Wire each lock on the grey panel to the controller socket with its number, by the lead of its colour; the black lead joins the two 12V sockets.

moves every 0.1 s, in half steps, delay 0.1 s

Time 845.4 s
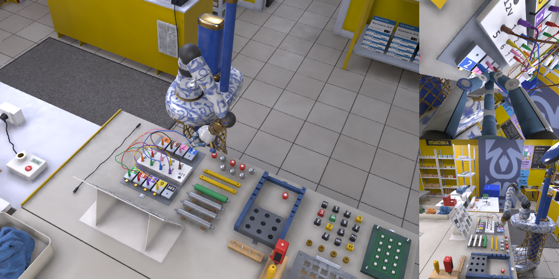C547 R500862575439579511422438513000t500494648i506503649m494504649e495757609

R494514500496498499500
R495510502
R497506501
hold
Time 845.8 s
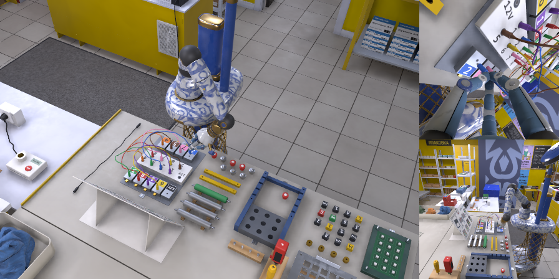C547 R499865575440579509422439514000t500494648i506503649m494504649e495758609

hold
hold
hold
hold
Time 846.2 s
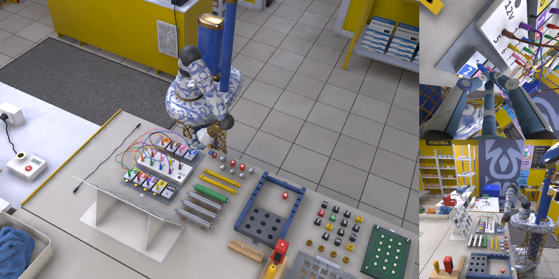C547 R499866575440579509422439514000t500494648i506503649m494504649e495758609

hold
hold
hold
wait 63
R498502499499500504500
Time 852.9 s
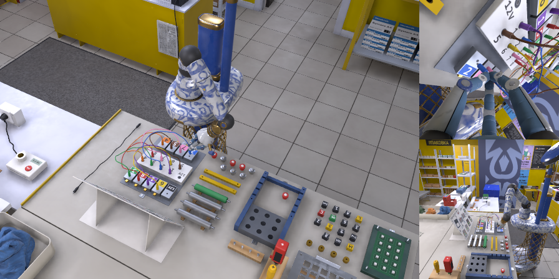C547 R499866575440579509422439514000t500494648i506503649m494504649e495758609

R498506499498500506500
R498508499499500508500
R497508501500502506500
R499506502499500504500
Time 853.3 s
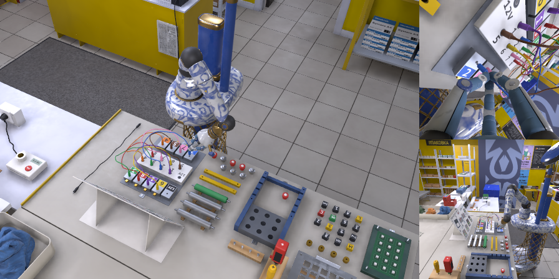C547 R498867575436576508425436514000t500494648i506503649m494504649e497760607

R500502500
hold
hold
hold
hold
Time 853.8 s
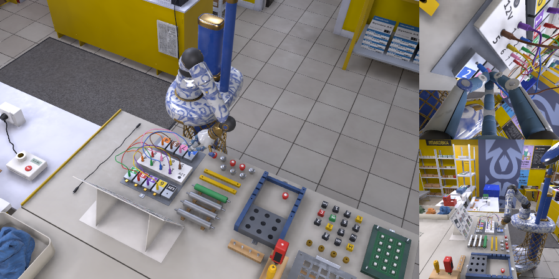C547 R498867575436576507425435515000t500494648i506503649m494504649e497760607

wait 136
R499500502
R499502502
hold
R500502500
R500502500
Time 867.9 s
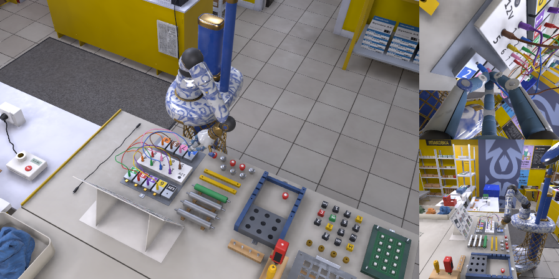C547 R498868575436576507425435515000t500494648i506503649m494504649e497760607

R500502500
R500502500
R498502499
R498502499
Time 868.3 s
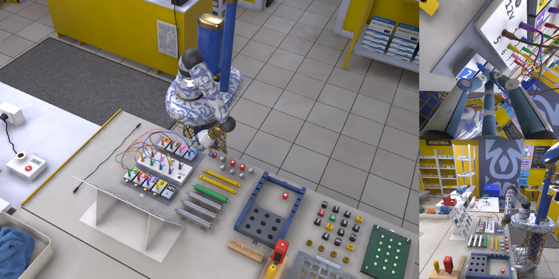C547 R498868575435576507425435515000t500495648i506503649m494504649e497760607

R500504500
hold
R500504500
hold
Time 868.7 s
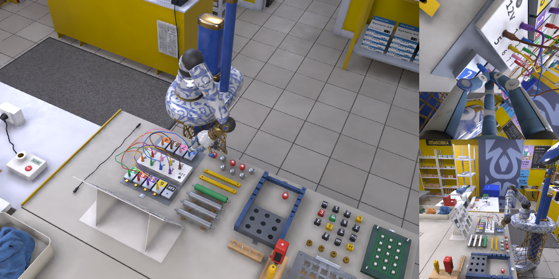C547 R498869575435576507425435515000t500495648i506504649m494504649e497761606

hold
R500500500
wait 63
R499500502
R501500503
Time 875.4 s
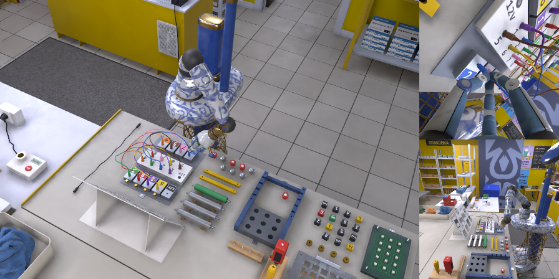C547 R498869575435576507425435515000t500495648i506504649m494504649e497761606

R501502503
R502506501
R502508501
R502510501
